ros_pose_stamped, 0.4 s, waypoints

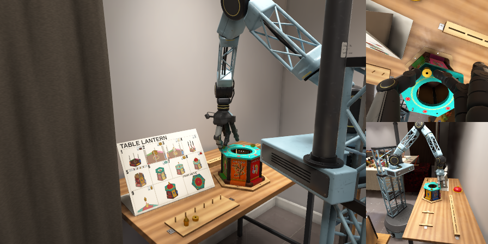R 621 165 983, 0 0 -100, 63 -78 0, 28, tips 0 -26 175, 30 113 167, 0 25 178, -30 110 169. Base. Camera -551 699 1377, 94 -26 -21, -27 -96 -2
pose: {position: {x: 0.6210, y: 0.1653, z: 0.9828}, orientation: {x: 0.943, y: 0.333, z: -0.001, w: 0.002}}
gripper: {position: 0.0285}
thumb: {thumb_x: 0.0000, thumb_y: -0.0264, thumb_z: 0.1754}
index: {index_x: 0.0303, index_y: 0.1129, index_z: 0.1669}
middle: {middle_x: 0.0000, middle_y: 0.0254, middle_z: 0.1777}
ring: {ring_x: -0.0303, ring_y: 0.1104, ring_z: 0.1686}
base: {forward: 0.0000, left: 0.0000, turn_left: 0.000}

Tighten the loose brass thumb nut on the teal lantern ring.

pose: {position: {x: 0.6206, y: 0.1655, z: 0.9825}, orientation: {x: 0.720, y: 0.694, z: 0.000, w: 0.003}}
gripper: {position: 0.0290}
thumb: {thumb_x: 0.0000, thumb_y: -0.0272, thumb_z: 0.1757}
index: {index_x: 0.0303, index_y: 0.1227, index_z: 0.1585}
middle: {middle_x: 0.0000, middle_y: 0.0248, middle_z: 0.1773}
ring: {ring_x: -0.0303, ring_y: 0.1240, ring_z: 0.1578}
base: {forward: -0.0003, left: 0.0000, turn_left: 0.000}
